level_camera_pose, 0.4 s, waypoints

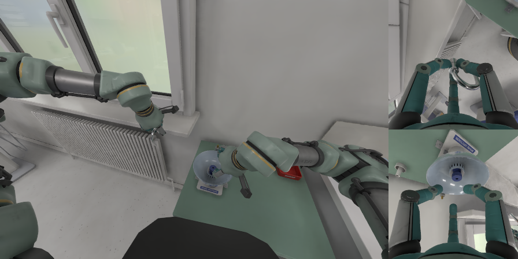R 108 410 302, -13 85 51, -95 -26 19, 47, tips 0 -32 146, 27 15 146, -27 15 146. L -150 335 425, 2 89 46, 68 32 -65, 14, tips 0 16 147, 12 -7 146, -14 -7 146. Base. Camera 608, 0 62 78, 100 0 0
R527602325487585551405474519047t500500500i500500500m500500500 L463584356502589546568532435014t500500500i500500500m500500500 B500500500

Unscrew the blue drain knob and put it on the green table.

R524603325485585551406473519047 L451582355502585553568538437000t500485493i485509491m516512490
